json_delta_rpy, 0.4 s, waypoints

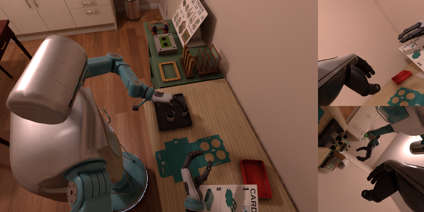R 430 -291 296, 93 36 2, -35 91 22, 30, tips 15 24 125, 21 69 126, 4 69 125. L 451 -49 239, 40 -59 -70, -61 40 -69, 29, tips 15 -24 125, 21 -69 125, 4 -69 125. Base. Camera 220 -385 917, 21 50 -84, 91 -42 -2

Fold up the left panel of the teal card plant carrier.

{"right": {"position": {"x": 2.1, "y": -6.8, "z": -87.6}, "rotation": {"roll": 19.6, "pitch": 24.8, "yaw": -13.9}, "thumb": {"thumb_x": -0.5, "thumb_y": 0.2, "thumb_z": -0.8}, "index": {"index_x": 0.0, "index_y": 0.5, "index_z": -0.7}, "middle": {"middle_x": 0.0, "middle_y": 0.1, "middle_z": 0.0}}, "left": {"position": {"x": -15.5, "y": -12.8, "z": -67.0}, "rotation": {"roll": 6.7, "pitch": -6.8, "yaw": -1.7}, "thumb": {"thumb_x": -0.6, "thumb_y": 0.2, "thumb_z": 0.0}, "index": {"index_x": -0.1, "index_y": 0.1, "index_z": 0.2}, "middle": {"middle_x": 0.0, "middle_y": -0.2, "middle_z": 0.1}}, "base": {"forward": -0.1, "left": 0.0, "turn_left": 0.0}}
